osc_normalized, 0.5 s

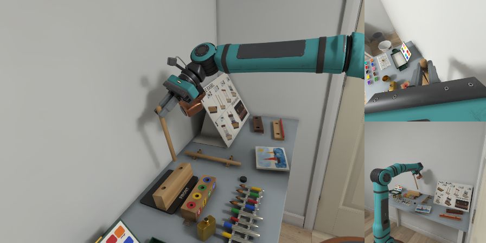R 757 161 324, 41 70 -58, 90 -40 16, 14. Camera 356 695 588, 47 -78 -42, -87 -48 -8

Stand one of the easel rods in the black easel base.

[0.238, 0.253, -0.033, 0.349, 0.308, -0.132, 1.00]
